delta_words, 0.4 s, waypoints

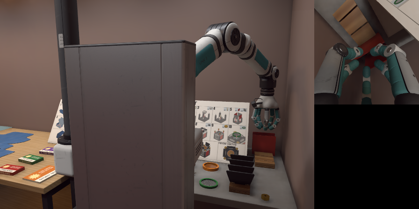R 511 307 1128, 0 100 0, 35 0 94, 35, tips 0 -25 146, 24 -8 146, 15 20 146, -15 21 146, -24 -8 147. Base. Camera 1262, 0 17 99, 100 1 0

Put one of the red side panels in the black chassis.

R left 1 down 54 away 1 tipaway 0 close 1i501500500m500500500r500500500l500500499
